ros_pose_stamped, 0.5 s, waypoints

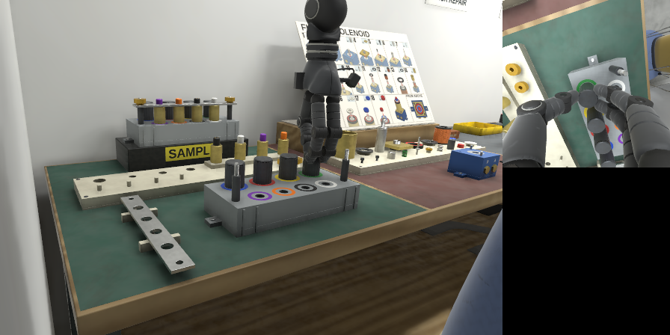R 595 -101 100, 0 0 -100, -94 33 0, 24, tips 0 -23 176, 15 22 177, -15 26 177. Base. Camera 55 386 268, 81 -51 -28, -52 -85 4
pose: {position: {x: 0.5948, y: -0.1009, z: 0.0997}, orientation: {x: 0.578, y: -0.816, z: -0.001, w: 0.002}}
gripper: {position: 0.0243}
thumb: {thumb_x: 0.0000, thumb_y: -0.0231, thumb_z: 0.1759}
index: {index_x: 0.0152, index_y: 0.0216, index_z: 0.1773}
middle: {middle_x: -0.0152, middle_y: 0.0256, middle_z: 0.1774}
base: {forward: 0.0000, left: 0.0000, turn_left: 0.000}

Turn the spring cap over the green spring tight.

pose: {position: {x: 0.5946, y: -0.0998, z: 0.1008}, orientation: {x: 0.577, y: -0.817, z: -0.002, w: 0.002}}
gripper: {position: 0.0333}
thumb: {thumb_x: 0.0000, thumb_y: -0.0273, thumb_z: 0.1762}
index: {index_x: 0.0152, index_y: 0.0257, index_z: 0.1777}
middle: {middle_x: -0.0152, middle_y: 0.0277, middle_z: 0.1775}
